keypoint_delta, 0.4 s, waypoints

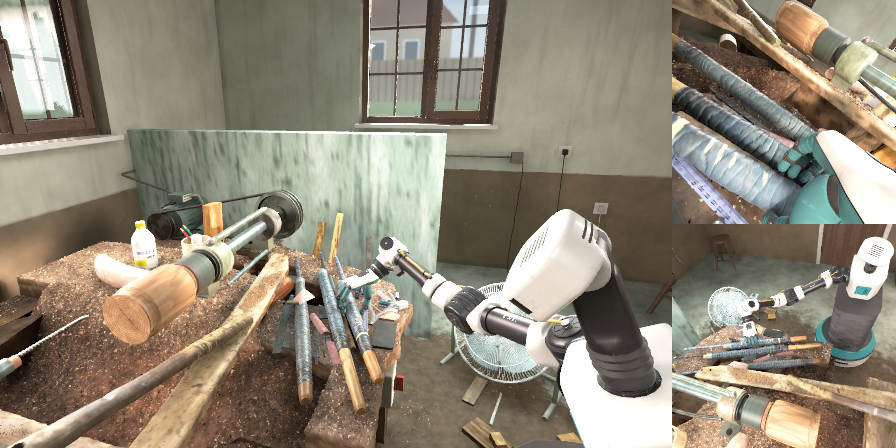R 50 646 1083, -21 96 -18, -95 -24 -19, 47, tips 15 16 124, 21 77 125, 4 78 125, -12 80 122, -27 82 109. Camera 679, 0 31 95, 100 1 0

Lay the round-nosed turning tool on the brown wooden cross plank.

R499510500505501500497499499t500498500i500502500m499501501r500500500l500500500
